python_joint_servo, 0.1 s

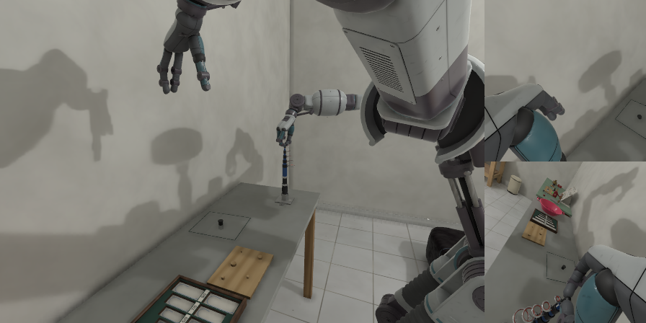R joints 100 65 -80 99 118 -65 -59, 674 -282 317, 5 6 -100, 9 99 6, 0, tips 24 43 133, 27 70 135, 9 56 79. L joints 31 110 17 119 101 -72 34, 544 425 638, 0 0 -100, -100 0 0, 119, tips 21 14 152, 30 -130 154, 6 -130 154. Torso joints 497. Camera -7 860 622, 63 -73 -28, -77 -64 -5
right.servo_j([1.739, 1.127, -1.388, 1.727, 2.052, -1.135, -1.026])
right.gripper.move(0.000)
right.move_thumb(0.024, 0.043, 0.133)
right.move_index(0.027, 0.070, 0.135)
right.move_middle(0.009, 0.056, 0.079)
left.servo_j([0.544, 1.926, 0.290, 2.071, 1.765, -1.250, 0.602])
left.gripper.move(0.119)
left.move_thumb(0.021, 0.014, 0.152)
left.move_index(0.030, -0.130, 0.154)
left.move_middle(0.006, -0.130, 0.154)
torso.move(0.497)

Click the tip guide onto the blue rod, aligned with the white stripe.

right.servo_j([1.735, 1.127, -1.390, 1.726, 2.050, -1.130, -1.029])
right.move_thumb(0.025, 0.051, 0.129)
right.move_index(0.028, 0.063, 0.132)
left.servo_j([0.543, 1.927, 0.290, 2.071, 1.765, -1.249, 0.602])
